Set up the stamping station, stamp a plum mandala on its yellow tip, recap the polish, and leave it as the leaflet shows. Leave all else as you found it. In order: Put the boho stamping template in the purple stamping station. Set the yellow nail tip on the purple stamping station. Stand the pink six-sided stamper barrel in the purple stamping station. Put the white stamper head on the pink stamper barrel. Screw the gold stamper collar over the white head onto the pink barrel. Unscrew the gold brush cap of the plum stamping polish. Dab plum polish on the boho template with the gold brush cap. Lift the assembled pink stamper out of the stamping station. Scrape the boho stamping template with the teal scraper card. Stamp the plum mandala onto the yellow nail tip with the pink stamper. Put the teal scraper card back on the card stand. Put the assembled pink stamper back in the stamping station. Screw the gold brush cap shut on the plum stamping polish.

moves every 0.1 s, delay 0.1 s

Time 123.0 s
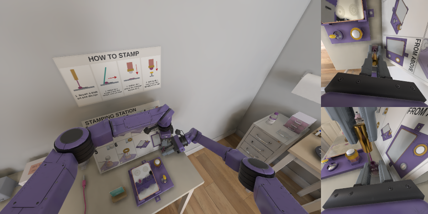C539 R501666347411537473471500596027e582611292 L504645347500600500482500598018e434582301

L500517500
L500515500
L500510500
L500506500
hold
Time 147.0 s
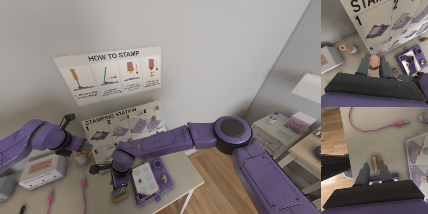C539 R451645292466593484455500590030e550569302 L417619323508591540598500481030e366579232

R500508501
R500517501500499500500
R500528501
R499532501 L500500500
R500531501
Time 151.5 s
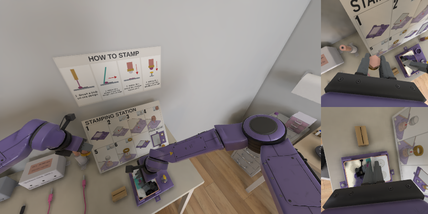C539 R473655309454588508458470586004e572568302 L417619323508591540598500480030e366579232

R506503487
R508503483499500498500
R509503482
R509503481
R509503482
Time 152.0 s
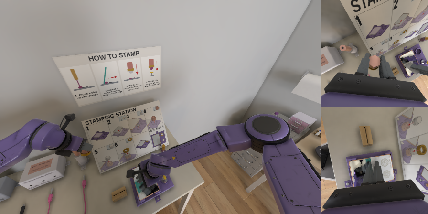C539 R475655304454588509458469586004e574567302 L417619323508591540598500480030e366579232

R508503483
R508503483
R507503484
R506503489
hold
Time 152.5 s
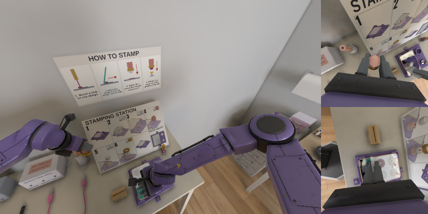C539 R478655298454588510459469586004e576566301 L417619323508591540598500480030e366579232

R502503497
R501502497
R502497495
R503490493
R503484493
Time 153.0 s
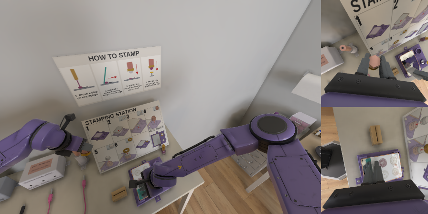C539 R479655296455589509458470586004e577566301 L417619323508591540598500480030e366579232

R503482494
R502487496
R502493498
hold
R500499500
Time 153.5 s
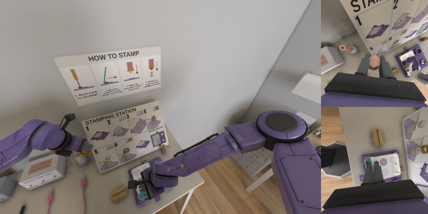C539 R480649294456589508458471586004e578562300 L417619323508591540598500480030e366579232

hold
hold
R505497502500504500500 L506500502501503500500
R512494506499509500500 L514500506502508499500
R525490512497517500500 L529500509505517498500
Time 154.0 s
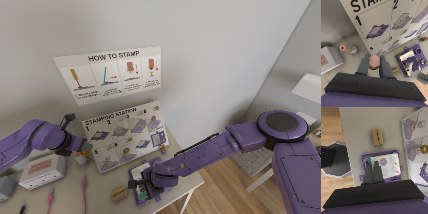C539 R480649294456589509459471586004e579562300 L418619323508591540598500480030e366579232

R536487517495525499500 L543500511508525497500
R546486521494531499500 L555502506509531496500
R551487523494535500500 L561505500510535494500
R553490524494536500500 L563509493509536493500
R554492525494537501500 L562513488509536492500
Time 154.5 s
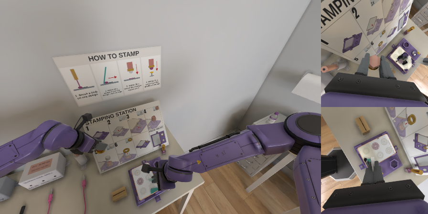C539 R495644301461590518493477597004e593559293 L436620327528586543584500446030e367575239

R554493525495537501500 L560518483508536491500
R555494525495537502500 L556522478507537489500
R556495525495537503500 L552527474506537489500
R556496525495537504500 L546532472505537488500
R556497525496537504500 L540538470503536488500e508510529
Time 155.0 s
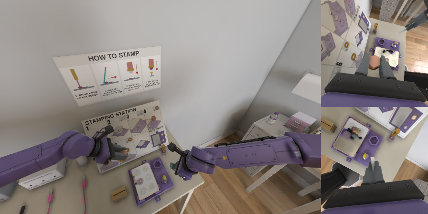C539 R519640312471591530546486587004e612560281 L461628319559576528543500410030e368574247

R555497525496537504500 L533542470502534488500
R556498525496537504500 L525542472501527490500
R556498525497537505500e520514470 L517538476501519493500
R556499524498534505500e519517470 L509529484500511496500
R553499522499530504500 L505521490500506498500
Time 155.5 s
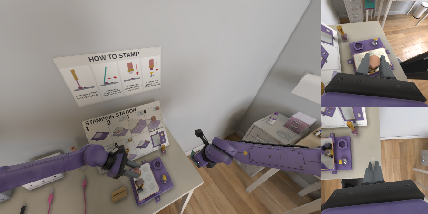C539 R543639323483592537587496550004e624565266 L475646307576565499498500400030e373580259

R543500518500521502500 L502512496
R530500513500512501500 L501507499
R515500508 L499503500
R506500503
hold
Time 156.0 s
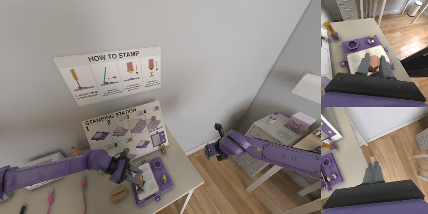C539 R560639331491591540598500522004e629570258 L477652305577563495493500400030e374582261

L500500500
hold
hold
L501504501
L501507501
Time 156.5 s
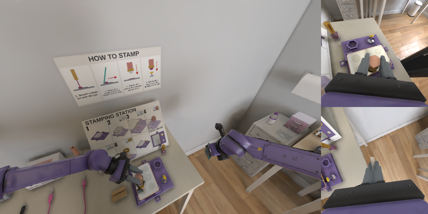C539 R561639331491591540598500522004e629570257 L477652305577563495493500400030e374582261

L501509501
L501508501
L501507501
L501506500
hold
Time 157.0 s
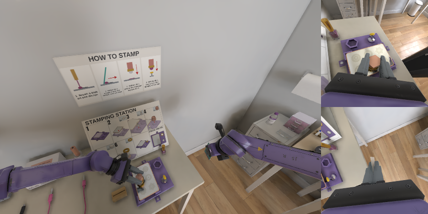C539 R561639331491591540598500522004e629570257 L477655306577563495493500400030e375583263

hold
hold
L500502500
L500503500
hold
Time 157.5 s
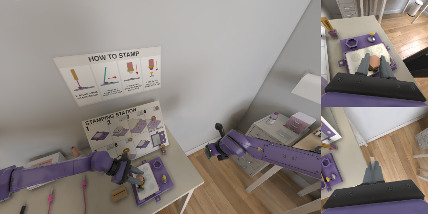C539 R561639331491591540598500522004e629570258 L477656306577563495493500400030e375584263

hold
R500500501 L500500500
L500496500
L500489500
L504481500
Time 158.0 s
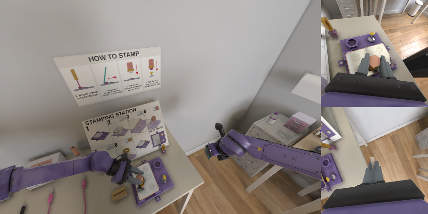C539 R561639331491591540598500522004e629570258 L477656306577563495493500400030e375584263

L517477501
L532476503
L548480504
L556485505
L558490505
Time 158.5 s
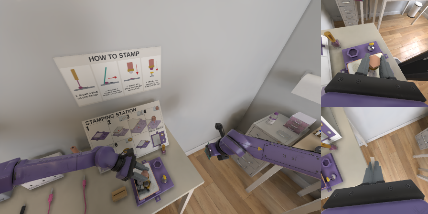C539 R561639331491591540598500522004e629570258 L486647307577563495493500400030e378580269

L553494505
L538500503
L523505502
L509507501
L502505501
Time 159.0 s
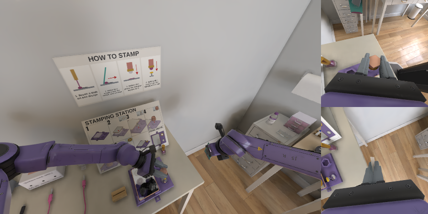C539 R561639331491591540598500522004e629570258 L506645308577564494493500400030e391578284

hold
L500501500
L500501500
hold
hold
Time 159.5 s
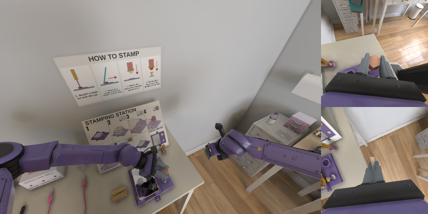C539 R561639331491591540598500522004e629570258 L507647309577563495493500400030e392579285

hold
L500502500500500503500
L501504500501500506500e511484508
L501507500501500510500e517475512
L501509500501500511500e521473513
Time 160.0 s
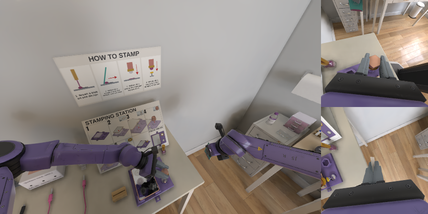C539 R561639331491591540598500522004e629570258 L507647309575565495493500400030e394577286

L500508500501500509500e518480510
L500508500e511490506
L500506500e505498503
L500506500e503501502
Le501502501
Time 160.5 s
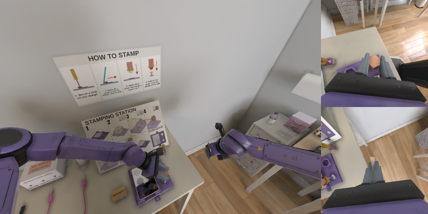C539 R561639331491591540598500522004e629570257 L508650309568573496493500400030e400570290

hold
hold
hold
L500501499
L499497499
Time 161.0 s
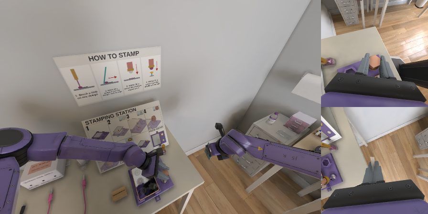C539 R561639331491591540598500522004e629570258 L508651309568573496493501400030e400570290

L498491499
L496484500
L488481501
L478481501
L470482502
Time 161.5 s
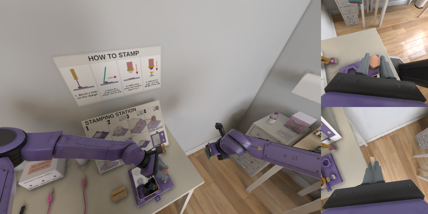C539 R561639331491591540598500522004e629570257 L506646309568573496493500400030e397568288

L468482502
L473486501
L481490501
L489494501
L494497501
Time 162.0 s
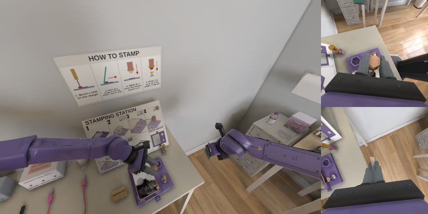C539 R561639331491591540598500522004e629570258 L494639309568573496493501400030e387567279

hold
hold
hold
R493500497500496500500 L495494505500495501500
R483500495500492500500 L489488511500490503500
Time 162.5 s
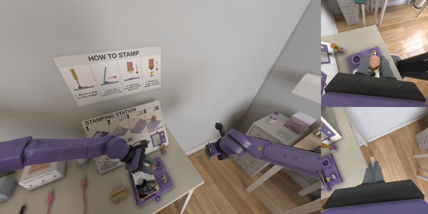C539 R561639331491591540598500522004e629570257 L493639309568573496493501400030e385568277

R466500489500484500500 L476478520500480505500
R452500485499478500500 L464471526499472506500
R442500481499473500500 L451468530499466507500
R438500480499471500500 L443470530498463508500
R437500479500469500500 L436476527497462508500
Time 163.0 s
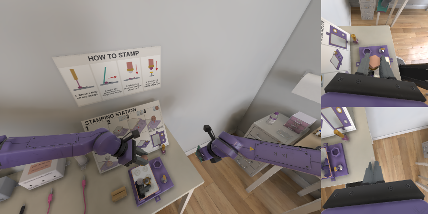C539 R546639326482592536589500545004e625566265 L481630318561578515524500403030e380560268

R437501478500469500500 L433480523495462508500
R437501478500469500500 L430485518494462507500
R436502478499469500500 L428487514494461507500
R436502479499469500500 L426491509493461506500
R437503478499469501500 L425493504493462506500
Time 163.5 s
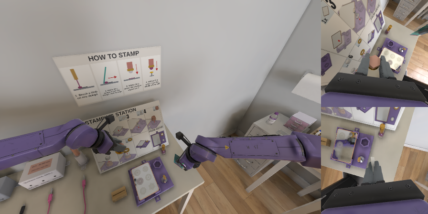C539 R518640317469592524560499580004e611562281 L452621327536585538573499431030e371560250

R438503478500470501500 L427496497492464505500
R438504478500470500500 L432498490493467504500
R438504478500469500500 L447499486495476503500
R438506478500469500500 L464500485497487502500
R439506478500469500500 L481501490498495501500
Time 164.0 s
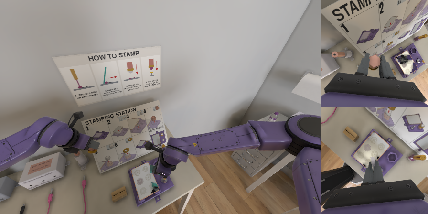C539 R491641307463593507517500599004e590561296 L422619326511591541597499476030e366576236

R440508479500470500500
R441510479500470500500
R442512480500471501500
R446515481500475501500
R454516484500481501500
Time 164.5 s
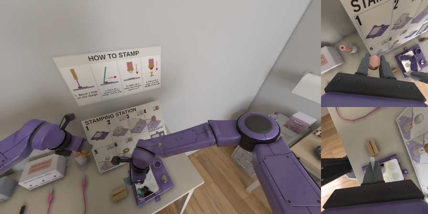C539 R465645297465593489471500596004e564567302 L417619323508591540598500481030e366582233

R469516489
R483514495
R493510499501499500500
R498507500
hold
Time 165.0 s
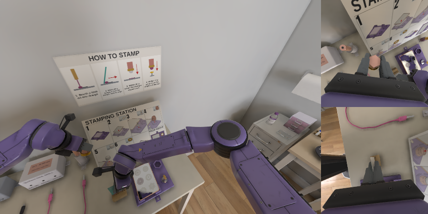C539 R452652292466593483455500589004e550574302 L417619323508591540598500481030e366582233

R500502500
hold
hold
hold
R499503501
